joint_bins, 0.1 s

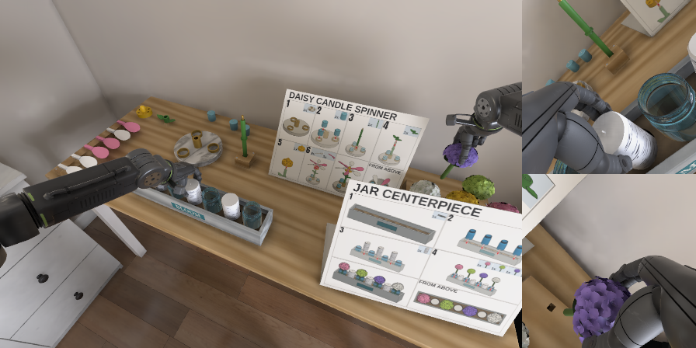R joints 94 59 -118 49 86 -54 24, 557 -607 202, -28 -8 -96, 83 -52 -21, 57, tips 12 6 105, 20 75 106, 5 74 105, -8 34 52, -18 34 47. L joints 67 41 -90 84 59 -38 24, 595 155 101, 0 0 -100, -87 50 0, 41, tips 12 -13 104, 20 -67 105, 5 -66 105, -9 -36 47, -18 -35 42. Torso joints 768. Base. Head -6 49. Camera 132 -9 676, 65 -7 -76, -10 -99 0

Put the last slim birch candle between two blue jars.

132 130 128 132 126 124 128 169 128 128 128 128 128 128 128 128 128 128 128 128 128 128 128 128 128 128 128 128 128 128 84 128 137 130 129 123 129 128 124 129 128 128 128 128 128 128 128 128 128 128 128 128
